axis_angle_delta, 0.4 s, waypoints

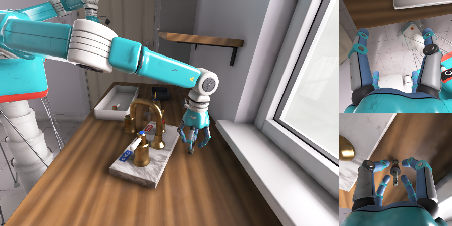R 435 -694 49, 0 0 -100, 44 -90 0, 40, tips 0 -26 123, 27 0 123, 0 27 123, -26 0 123. L 412 74 298, 0 0 -100, 0 -100 0, 126, tips 0 73 123, 73 0 123, 0 -73 123, -73 0 123. Base. Camera 46 -966 379, 63 64 -44, 74 -67 9

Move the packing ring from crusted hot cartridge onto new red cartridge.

right position: 0.0 -0.1 -0.1; rotation: 0.49 -0.87 -0.01 0.5; gripper: 2.5; thumb: 0.0 0.9 0.0; index: -0.6 0.0 0.0; middle: 0.0 -0.7 0.0; ring: 0.7 0.0 0.0
left position: 0.0 0.0 0.0
base: 0.0 0.0 0.0
